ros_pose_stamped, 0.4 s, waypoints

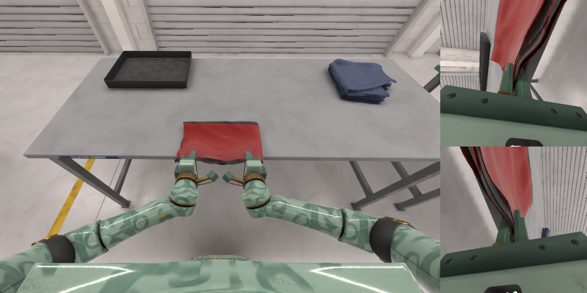R 485 -106 828, 94 0 -34, 34 0 94, 5. L 487 101 830, 94 -1 -34, -34 0 -94, 5. Base. Head 0 54. Camera 135 0 1376, 58 0 -81, 0 -100 0
right_pose: {position: {x: 0.4850, y: -0.1057, z: 0.8280}, orientation: {x: 0.579, y: 0.577, z: 0.407, w: 0.408}}
right_gripper: {position: 0.0052}
left_pose: {position: {x: 0.4871, y: 0.1010, z: 0.8296}, orientation: {x: -0.578, y: 0.580, z: -0.410, w: 0.402}}
left_gripper: {position: 0.0053}
base: {forward: 0.0000, left: 0.0000, turn_left: 0.000}
head: {pan: -0.001, tilt: 0.948}

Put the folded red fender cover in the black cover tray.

right_pose: {position: {x: 0.5427, y: -0.1053, z: 0.9777}, orientation: {x: 0.578, y: 0.581, z: 0.406, w: 0.404}}
right_gripper: {position: 0.0003}
left_pose: {position: {x: 0.5430, y: 0.1005, z: 0.9790}, orientation: {x: -0.578, y: 0.579, z: -0.410, w: 0.403}}
left_gripper: {position: 0.0000}
base: {forward: 0.0001, left: 0.0000, turn_left: 0.000}
head: {pan: 0.001, tilt: 0.948}
